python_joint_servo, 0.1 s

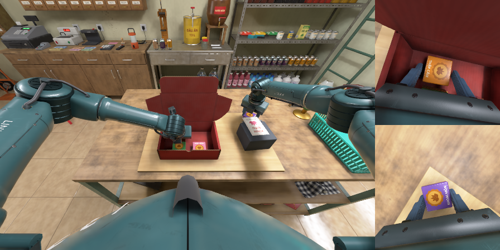R joints 86 30 -113 48 -89 63 -116, 641 -344 34, 17 -17 -97, -68 -73 0, 57. L joints 88 19 -115 102 -131 66 100, 498 40 37, 51 -1 -86, 1 -100 1, 72. Torso joints 406. Base. Head 0 46. Camera 110 0 515, 69 0 -72, 0 -100 0
right.servo_j([1.504, 0.525, -1.964, 0.836, -1.555, 1.105, -2.019])
right.gripper.move(0.057)
left.servo_j([1.541, 0.325, -2.008, 1.775, -2.283, 1.152, 1.740])
left.gripper.move(0.072)
torso.move(0.406)
base.move(0.000, 0.000, 0.000)
head.move(0.002, 0.804)

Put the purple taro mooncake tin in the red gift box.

right.servo_j([1.595, 0.589, -1.970, 0.993, -1.581, 1.156, -1.971])
right.gripper.move(0.047)
left.servo_j([1.602, 0.363, -1.959, 1.840, -2.216, 1.189, 1.712])
